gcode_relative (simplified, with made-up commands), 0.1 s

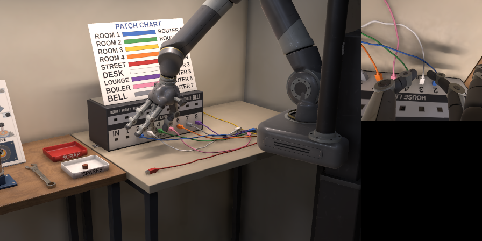R 558 155 81, 21 -1 -98, 19 98 3, 23, tips 0 -23 176, 30 124 157, 0 23 178, -30 125 157. Base. Camera -509 1373 604, 60 -75 -29, -78 -62 0

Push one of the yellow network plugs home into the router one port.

G91 G1 X-8.9 Y-22.1 Z0.3 A0.2 B0.0 C0.2 S21.3
